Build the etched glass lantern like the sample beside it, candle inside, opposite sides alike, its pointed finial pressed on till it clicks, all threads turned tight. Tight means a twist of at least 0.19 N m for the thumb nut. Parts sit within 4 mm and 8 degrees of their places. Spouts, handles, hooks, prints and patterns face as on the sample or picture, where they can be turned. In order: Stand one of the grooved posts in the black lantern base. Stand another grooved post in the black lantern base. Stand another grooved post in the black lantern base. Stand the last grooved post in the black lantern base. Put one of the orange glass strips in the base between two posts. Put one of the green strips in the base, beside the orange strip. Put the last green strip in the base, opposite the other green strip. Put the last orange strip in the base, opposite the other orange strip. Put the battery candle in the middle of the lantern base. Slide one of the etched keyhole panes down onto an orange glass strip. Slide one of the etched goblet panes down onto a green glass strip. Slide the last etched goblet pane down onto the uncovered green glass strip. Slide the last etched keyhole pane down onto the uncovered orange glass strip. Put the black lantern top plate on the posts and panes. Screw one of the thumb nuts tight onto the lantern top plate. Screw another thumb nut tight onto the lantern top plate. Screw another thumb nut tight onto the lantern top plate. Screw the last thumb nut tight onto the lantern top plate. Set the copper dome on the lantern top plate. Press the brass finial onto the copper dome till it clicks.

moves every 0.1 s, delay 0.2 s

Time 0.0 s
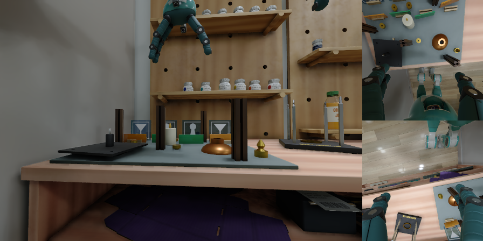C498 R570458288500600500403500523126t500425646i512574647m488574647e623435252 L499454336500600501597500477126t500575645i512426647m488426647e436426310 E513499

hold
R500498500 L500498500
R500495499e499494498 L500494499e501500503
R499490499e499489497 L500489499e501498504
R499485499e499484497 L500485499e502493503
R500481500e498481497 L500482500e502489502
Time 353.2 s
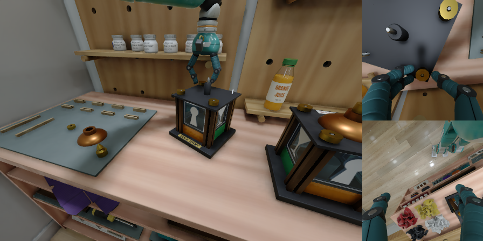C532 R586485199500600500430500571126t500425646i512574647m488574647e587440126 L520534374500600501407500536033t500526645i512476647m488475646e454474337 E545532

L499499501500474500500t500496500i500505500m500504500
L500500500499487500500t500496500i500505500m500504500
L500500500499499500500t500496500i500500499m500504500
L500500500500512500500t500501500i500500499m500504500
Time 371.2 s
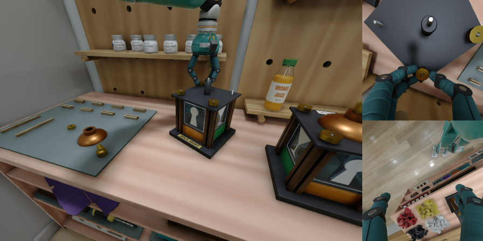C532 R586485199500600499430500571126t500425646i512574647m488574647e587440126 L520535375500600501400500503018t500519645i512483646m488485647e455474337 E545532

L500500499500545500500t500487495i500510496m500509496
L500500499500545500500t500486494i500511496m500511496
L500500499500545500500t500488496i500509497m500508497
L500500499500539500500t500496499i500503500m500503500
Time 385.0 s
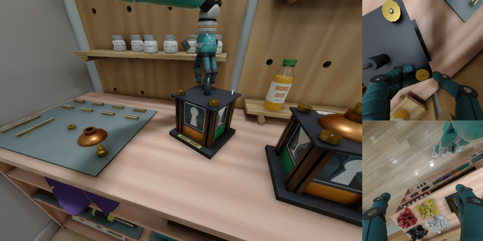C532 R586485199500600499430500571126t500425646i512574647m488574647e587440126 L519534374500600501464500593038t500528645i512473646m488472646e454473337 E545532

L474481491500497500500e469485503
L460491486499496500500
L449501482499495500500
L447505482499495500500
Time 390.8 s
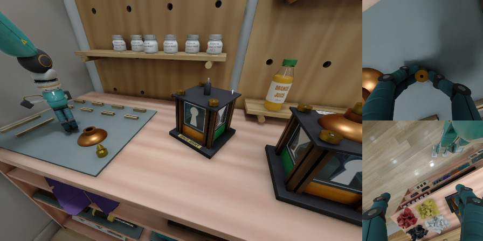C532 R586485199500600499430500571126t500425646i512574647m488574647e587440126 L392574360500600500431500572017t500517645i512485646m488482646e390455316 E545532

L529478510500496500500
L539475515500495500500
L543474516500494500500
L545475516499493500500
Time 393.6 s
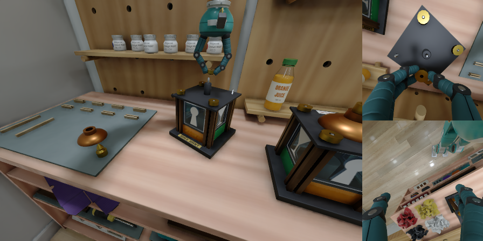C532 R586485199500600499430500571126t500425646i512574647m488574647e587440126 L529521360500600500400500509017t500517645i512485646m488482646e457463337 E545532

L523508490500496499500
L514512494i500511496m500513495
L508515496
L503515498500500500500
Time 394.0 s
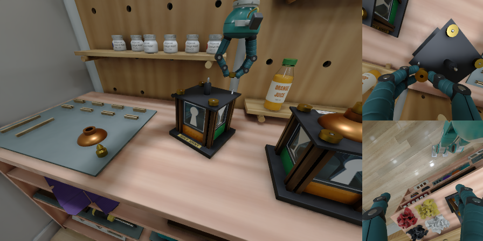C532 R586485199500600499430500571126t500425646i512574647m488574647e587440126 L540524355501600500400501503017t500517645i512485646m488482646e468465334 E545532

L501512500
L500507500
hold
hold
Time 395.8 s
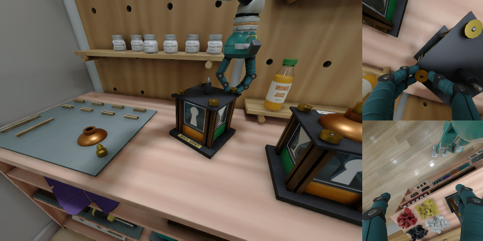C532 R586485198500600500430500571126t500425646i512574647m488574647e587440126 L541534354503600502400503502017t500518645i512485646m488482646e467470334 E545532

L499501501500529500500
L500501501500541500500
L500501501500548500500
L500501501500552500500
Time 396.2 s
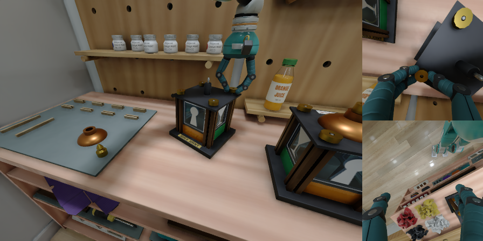C532 R586485199500600500430500571126t500425646i512574647m488574647e587440126 L541534354503600501408503538017t500518645i512485646m488482646e467470334 E545532

L500501501500553500500
L501501501500553500500
L501501501500553500500
L501500501500553500500
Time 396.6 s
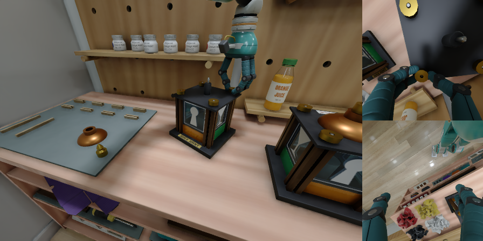C532 R586485198500600500430500571126t500425646i512574647m488574647e587440126 L541534355502600499460502592017t500517645i512485646m488482646e468471334 E545532

L501501500500552500500
L501501500500552500500
L501501500500553500500
L501501500500553500500
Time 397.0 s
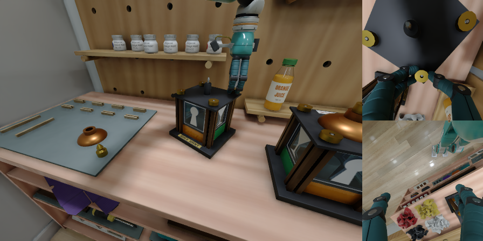C532 R586485199500600500430500571126t500425646i512574647m488574647e587440126 L541534355500600498535502594017t500518645i512485646m488482646e470471333 E545532

L501501499500553500500
L501501499500553500500
L500501499500553500500
L500501499500552500500
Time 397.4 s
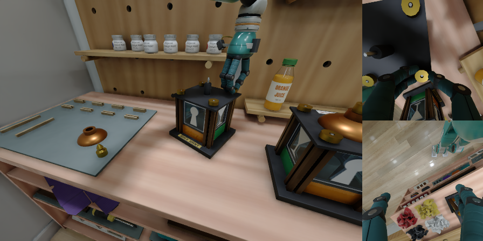C532 R586485199500600500430500571126t500425646i512574647m488574647e587440126 L542534355498600499591502542017t500518645i512485646m488482646e472471333 E545532

L500501499500553500500
L500501498500553500500
L499501498500553500500
L499501499500553500500
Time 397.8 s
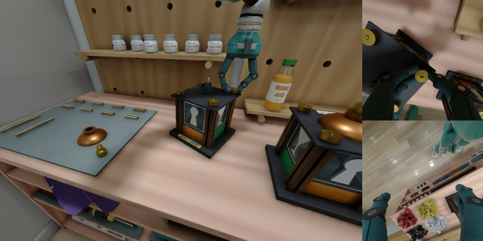C532 R586485199500600500430500571126t500425646i512574647m488574647e587440126 L542534355497600501594503467017t500518645i512485646m488482646e472471333 E545532

L499501499500552500500
L499501499500552500500
L498501499500553500500
L498501499500553500500
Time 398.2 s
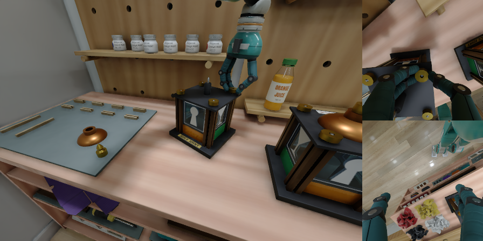C532 R586485198500600500430500571126t500425646i512574647m488574647e587440126 L542534354498600503544503410017t500518645i512485646m488482646e471471333 E545532

L498501499500553500500
L498501500500552500500
L498501500500552501500
L498501500500553501500
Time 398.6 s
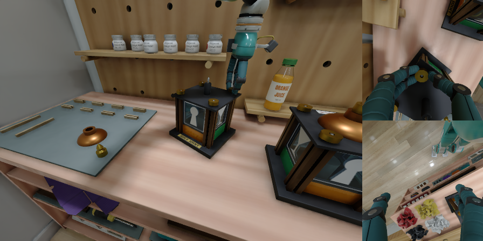C532 R586485198500600500430500571126t500425646i512574647m488574647e587440126 L541534354501600504469504405017t500518645i512485646m488482646e469471334 E545532

L498501501500552500500t500490497i500509497m500510497
L498501501499545500500t500497499i500503499m500503499
L498501501500535500500t500501500i500499500m500499500
L499501501500520500500t500502500i500498500m500498500
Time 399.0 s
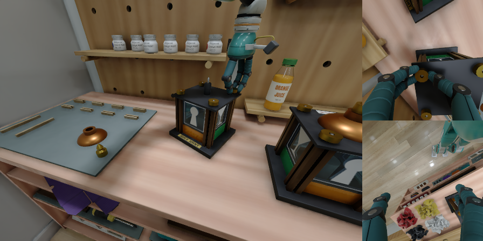C532 R586485198500600500430500571126t500425646i512574647m488574647e587440126 L541534354502600503413503450018t500518645i512485646m488482646e467471334 E545532

L499501501500508500500t500503500i500497500m500497500
L500501500t500504500i500497500m500496500
Lt500505500i500492500m500495500
Lt500504500m500497500
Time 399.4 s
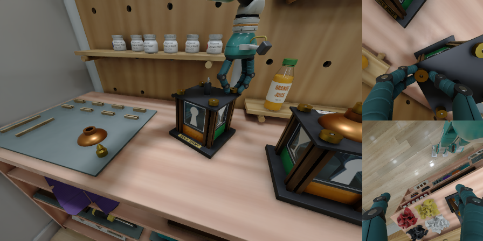C532 R586485199500600500430500571126t500425646i512574647m488574647e587440126 L541535354503600503406503467025t500521645i512481647m488478646e467471334 E545532

Lt500503500i500495500
Li500499500
hold
hold
L501500500500492500500
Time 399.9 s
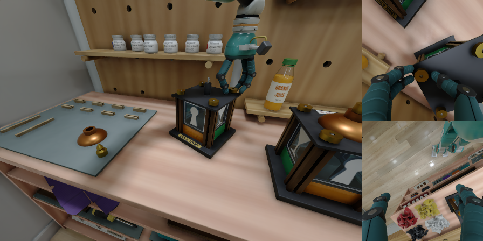C532 R586485199500600500430500571126t500425646i512574647m488574647e587440126 L541535354503600503406503467034t500526645i512475647m488476646e467471334 E545532

L502500500500482500500
L502500500499468500500
L501500500499456499500
L500500500499451499500e500497500
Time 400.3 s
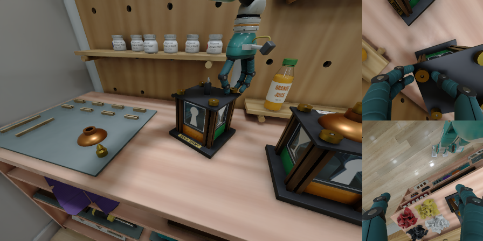C532 R586485198500600500430500571126t500425646i512574647m488574647e587440126 L542535354502600503417503444034t500526645i512475647m488476646e468471334 E545532

L500501500499450499500
L500500500499449499500
L500501500499449499500
L500500500499449499500
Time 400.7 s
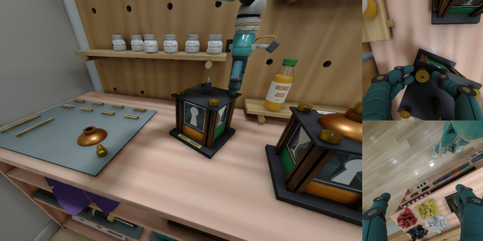C532 R586485198500600500430500571126t500425646i512574647m488574647e587440126 L542535354502600503477503403034t500526645i512475647m488476646e468471334 E545532

L500500500499449499500
L500500500499449499500
L500500500499449499500
L500500500499449499500
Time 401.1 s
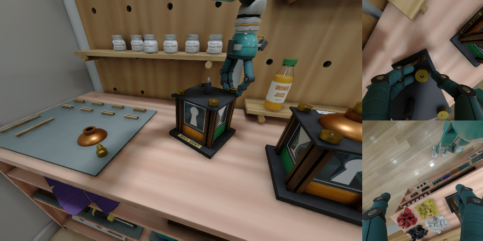C532 R586485198500600500430500571126t500425646i512574647m488574647e587440126 L542535354502600503549501413034t500526645i512475647m488476646e468471334 E545532

L500500500499449499500
L500500500499449499500
L500500500499449499500
L500500500499450499500
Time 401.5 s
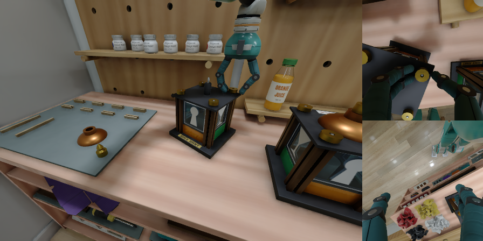C532 R586485199500600500430500571126t500425646i512574647m488574647e587440126 L542535354502600503595499470034t500526645i512475647m488476646e468471334 E545532

L500500500499450499500
L500500500499449499500
L500500500499449499500
L500501499499449499500
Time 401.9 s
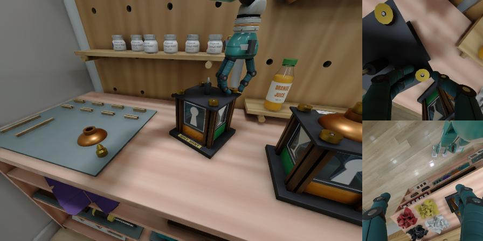C532 R586485199500600500430500571126t500425646i512574647m488574647e587440126 L542535354502600503590497543034t500526645i512475647m488476646e468471334 E545532

L500501499499449499500
L500500500498449499500
L500500500498449499500
L500500500499449499500e501497500
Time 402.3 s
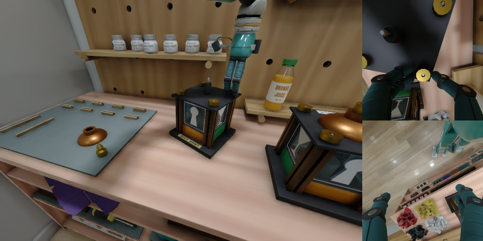C532 R586485198500600500430500571126t500425646i512574647m488574647e587440126 L542535354503600503537497593033t500526645i512475647m488476646e468472334 E545532

L500500500499449499500
L500500501499449499500
L500501500499449499500
L500500500499449499500
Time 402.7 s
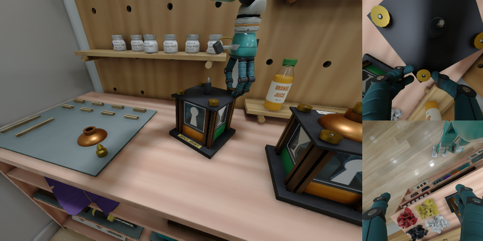C532 R586485198500600500430500571126t500425646i512574647m488574647e587440126 L542535354503600503463498593033t500526645i512475647m488476646e468471334 E545532

L500499500499449499500t500496500i500504500m500503500
L500500500499449499500i500505500m500504500
L500500500499452499500t500496500i500505500m500504500
L500499500498462501500t500496500i500505500m500504500
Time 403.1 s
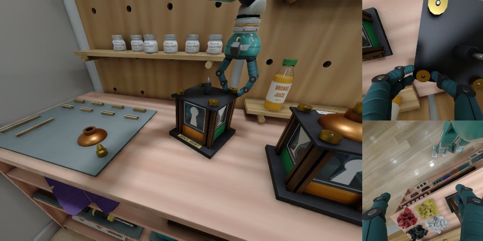C532 R586485198500600500430500571126t500425646i512574647m488574647e587440126 L542535354502600503410501543028t500523645i512478647m488477646e468471334 E545532

L500497500498475502500t500496500i500505500m500504500
L501498500t500501500i500505500m500504500
L501499500499502500500t500501500i500505500m500504500
L500499500499518500500i500505500m500504500
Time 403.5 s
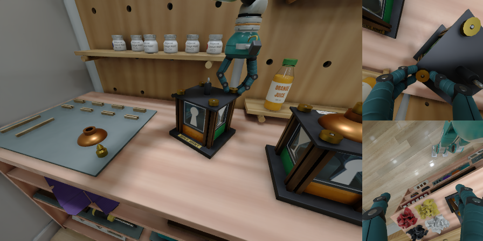C532 R586485199500600500430500571126t500425646i512574647m488574647e587440126 L541534354500600502400500505022t500521646i512483647m488482646e469471334 E545532

L500500500500531500500i500506500m500504500
L500500500500543500500t500497499i500502499m500501500
L500500500500551500500t500490497i500506497m500505498
L499500500500555500500t500485494i500510495m500509496
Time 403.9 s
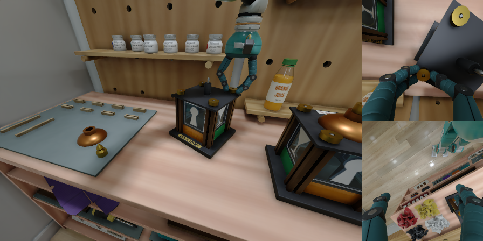C532 R586485198500600500430500571126t500425646i512574647m488574647e587440126 L542534354500600501410500545020t500523646i512487647m488485647e470471334 E545532

L500500500500556500500t500488496i500508496m500507497
L500500500500556500500i500509497
L501499500501556500500m500507498
L501499500501556500500
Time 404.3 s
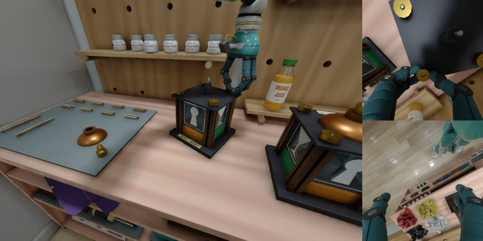C532 R586485198500600500430500571126t500425646i512574647m488574647e587440126 L541534354500600500471500596017t500520645i512487646m488486646e470471333 E545532

L501499500500556500500t500488496i500510496m500508497
L501500500500556500500t500487496i500511496m500509497
L501500499500556500500t500485495i500513495m500511496
L501499499500556500500
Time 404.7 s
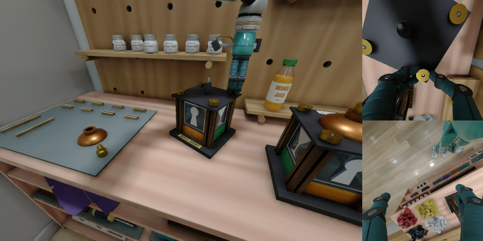C532 R586485199500600500430500571126t500425646i512574647m488574647e587440126 L541534354500600501550499586017t500520645i512487647m488486646e470471334 E545532

L501500499500556500500t500485494
L501500499500556500500
L501499499500556500500
L501499499500556500500
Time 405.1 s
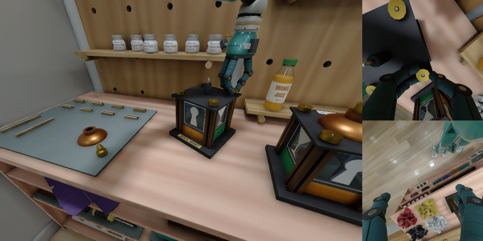C532 R586485198500600500430500571126t500425646i512574647m488574647e587440126 L541534354500600501598500522016t500520645i512487647m488486646e470471333 E545532

L501499498500556500500
L501499498500556500500
L501499498500557500500
L501499498499557500500
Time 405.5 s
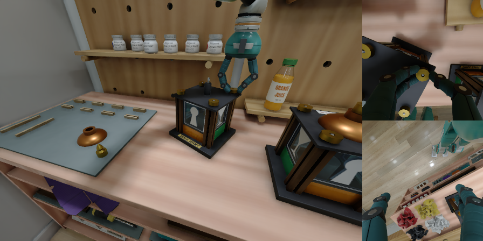C532 R586485199500600499430500571126t500425646i512574647m488574647e587440126 L541534354500600501583501444016t500520645i512486647m488486646e469471333 E545532

L501499498499556500500
L501499498500556500500
L501499498500556500500
L500499498500556500500
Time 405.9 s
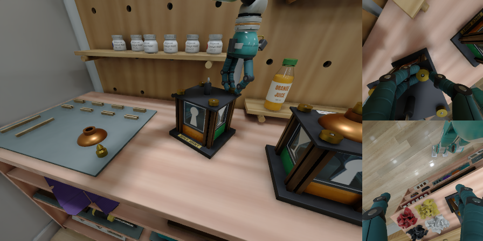C532 R586485199500600499430500571126t500425646i512574647m488574647e587440126 L541534354500600501515501401016t500519645i512486647m488485646e470471333 E545532

L500499498500556500500
L500499499500556500500
L500499499499555500500t500489496i500510496m500509496
L500499499499548500500t500496499i500503499m500503499
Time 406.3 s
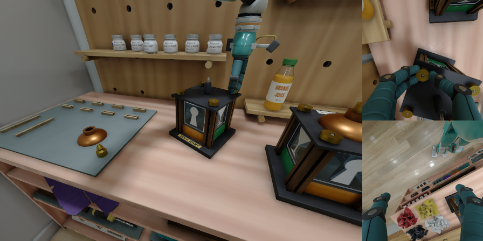C532 R586485199500600500430500571126t500425646i512574647m488574647e587440126 L541534354501600502437502422016t500519645i512486647m488485646e469471333 E545532

L500499499500538500500t500501500i500499500m500499500
L500499499500522500500t500502500i500498500m500498500
L500500499500508501500t500503500i500497500m500497500
Lt500504500i500496500m500496500
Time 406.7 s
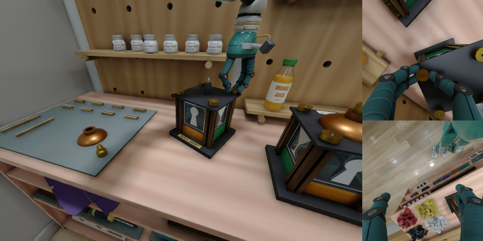C532 R586485198500600500430500571126t500425646i512574647m488574647e587440126 L541534354501600501406501466020t500521645i512484647m488483647e469472334 E545532

Lt500506500i500490500m500491500
L500500500500500500500t500503500i500492500
Lt500501500m500495500
L500500500500499500500m500499500
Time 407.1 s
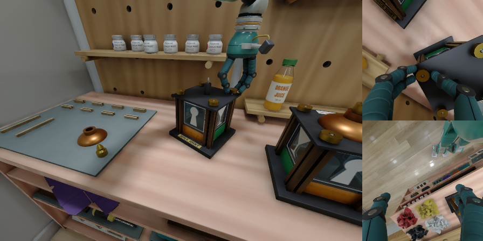C532 R586485199500600500430500571126t500425646i512574647m488574647e587440126 L542534354500600501405500467031t500526645i512478647m488477647e470472333 E545532

L500500500500486500500
L500500500500471500500
L500500500500459500500
L500500500500451500500
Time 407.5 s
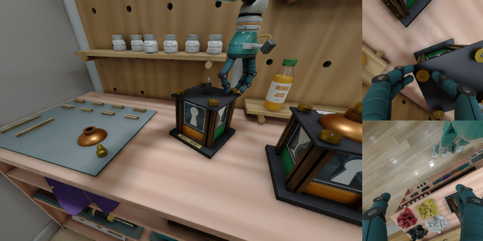C532 R586485199500600500430500571126t500425646i512574647m488574647e587440126 L542534354500600501414500449034t500526646i512475647m488475647e470472333 E545532

L500500500500447500500
L500500500501446500500
L500500500501447500500
L500500501500447500500e499496501
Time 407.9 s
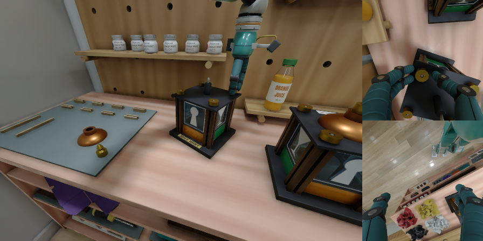C532 R586485199500600500430500571126t500425646i512574647m488574647e587440126 L542534354500600501472501404034t500526646i512475647m488475647e470472333 E545532

L500500501500446499500
L500499500500446500500
L500498500500447500500
L500500500500446500500
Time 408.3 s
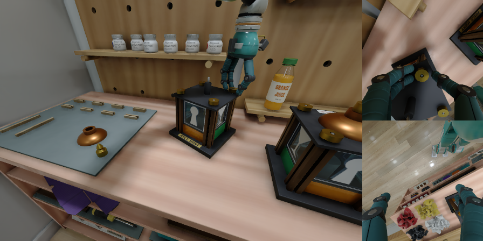C532 R586485199500600500430500571126t500425646i512574647m488574647e587440126 L542534354500600501548501413034t500526646i512475647m488475647e470470334 E545532

L500501500500446500500
L500500500500447500500
L500500500500447500500
L500500500500446500500
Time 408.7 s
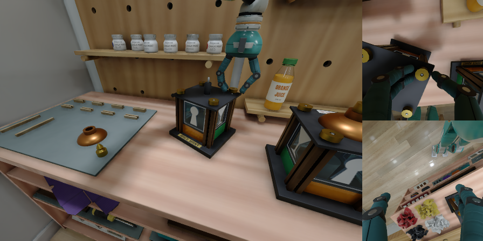C532 R586485199500600500430500571126t500425646i512574647m488574647e587440126 L542534354500600501596500473034t500526646i512475647m488475647e470470334 E545532

L500500500500446500500
L500500500500446500500
L500500500500447500500
L500500500500447500500
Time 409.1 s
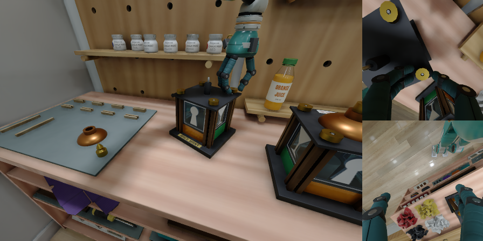C532 R586485199500600500430500571126t500425646i512574647m488574647e587440126 L542534354500600501587500549034t500526646i512475647m488475647e470471334 E545532

L500500500500446500500
L500500500500446500500
L500499500500446500500
L500500500500446500500
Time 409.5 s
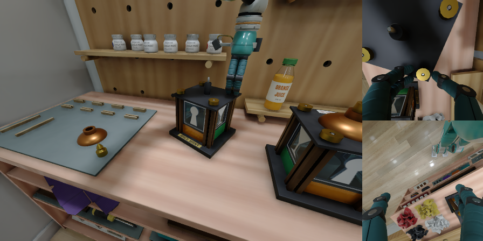C532 R586485199500600500430500571126t500425646i512574647m488574647e587440126 L542534354500600501526499596034t500526646i512475647m488475647e470471334 E545532

L500500500500446500500
L500500500500447500500
L500500500500447500500
L500500500500446500500t500497500i500505500m500504500
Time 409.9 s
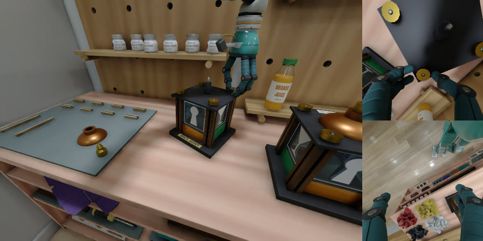C532 R586485199500600500430500571126t500425646i512574647m488574647e587440126 L542534354500600501450499587034t500526646i512475647m488475647e470471334 E545532

L500500500500446500500t500495500i500506500m500505500
L500500500500448500500t500495500i500506500m500505500
L500500500500459500500t500495500i500506500m500505500
L499500500500473499500t500499500i500506500m500505500
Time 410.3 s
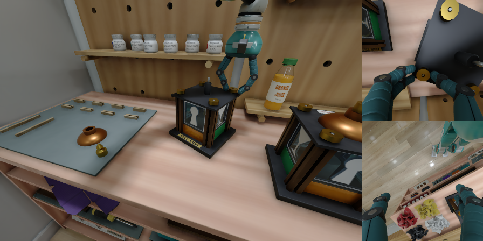C532 R586485199500600500430500571126t500425646i512574647m488574647e587440126 L542534354500600501403500526026t500522646i512480647m488479647e470471334 E545532

Li500506500m500505500
L500500500500501500500i500502500m500505500
L500500500500516500500t500498500i500503499m500501500
L500500500500529500500t500492497i500507497m500504498
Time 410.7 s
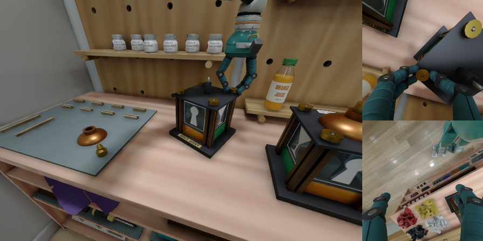C532 R586485198500600500430500571126t500425646i512574647m488574647e587440126 L541534354501600501400501504021t500522646i512484648m488483647e469471334 E545532

L500500500500542500500t500486495i500511496m500508497
L500500500501551500500m500508497
L500500500501555500500
L500500500501556500500
